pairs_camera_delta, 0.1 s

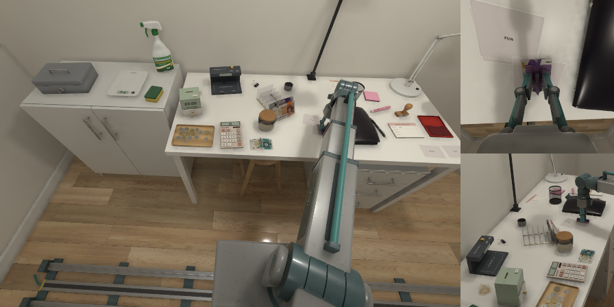R 469 -130 1004, 0 57 82, 100 8 -5, 20. Camera 776, 0 -57 -82

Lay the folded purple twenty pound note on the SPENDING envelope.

position x=+0 y=-8 z=-14 grip=+40
